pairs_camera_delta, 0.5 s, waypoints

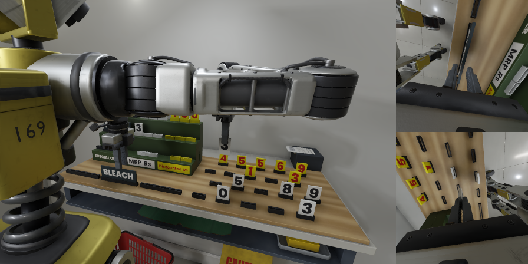R 89 25 628, -2 96 29, -28 27 -92, 5. L -275 114 688, -2 96 27, 28 -26 92, 22. Base. Camera 399, 2 -96 -28

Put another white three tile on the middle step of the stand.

R: position x=-151 y=-58 z=+103 rotation rx=+0.8 ry=+0.2 rz=-0.3 grip=-5 | L: position x=+0 y=+0 z=+0 | base forward=+0 left=+0 turn_left=+0.0
